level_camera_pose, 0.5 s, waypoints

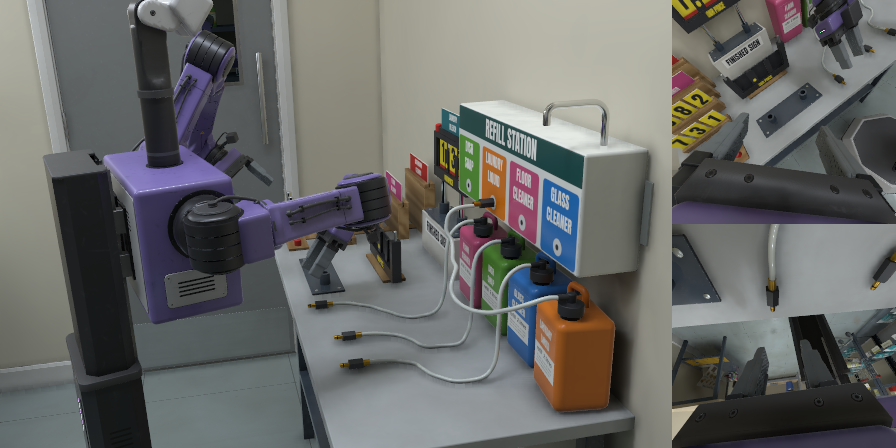R -82 608 1524, -55 80 -23, 35 -3 -94, 46. L -226 488 1769, 73 66 -16, -49 36 -79, 94. Base. Camera 716, -1 31 95, 100 5 0
R479652631445580477535497406046 L443622692573566484451536421094 B500500500

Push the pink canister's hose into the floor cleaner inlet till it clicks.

R485662633442581492514500401046
